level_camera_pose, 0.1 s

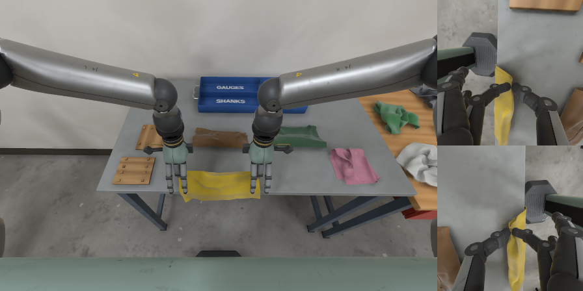R 133 590 311, 1 99 -15, 1 -15 -99, 0, tips 0 -8 143, 23 78 145, 0 10 144, -23 77 145. L -133 591 311, 1 99 -15, 0 15 99, 0, tips 0 11 144, 23 -78 145, 0 -6 144, -23 -78 145. Base. Head 0 54. Camera 665, 0 81 58, 100 0 0
R533648328501599485501485401000t500500500i500500500m500500500r500500500 L467648328501599485500515599000t500500500i500500500m500500500r500500500 B500500500 E500500

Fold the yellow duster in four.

R533650334500598482501481402000t500511495m500484493 L467650334501598482500518598000t500488495i500499500m500516492 E499500
